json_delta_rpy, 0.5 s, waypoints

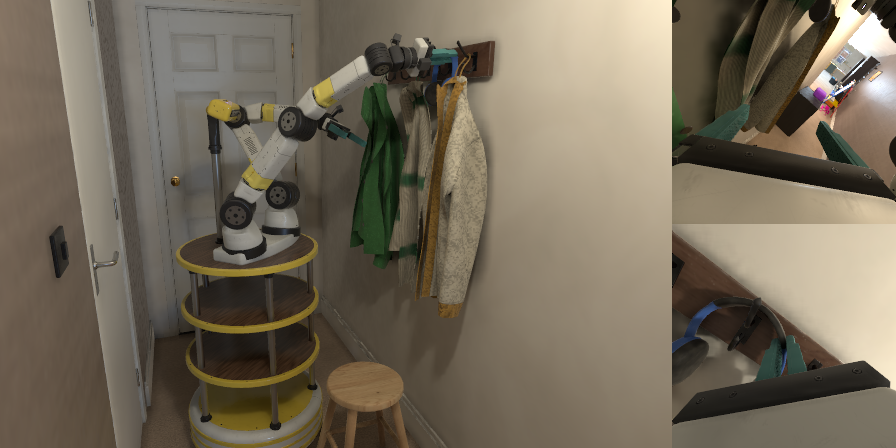R 789 80 1618, 68 73 6, 43 -47 77, 11. L 392 205 1334, 85 -41 -32, -30 -89 33, 110. Camera 1146 -1518 1476, -42 87 -25, 90 43 -1

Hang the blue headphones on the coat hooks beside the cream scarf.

{"right": {"position": {"x": -1.3, "y": 6.7, "z": -18.3}, "rotation": {"roll": -1.6, "pitch": 1.9, "yaw": 0.7}, "grip": 0.00}, "left": {"position": {"x": 0.2, "y": 0.0, "z": -0.1}}}
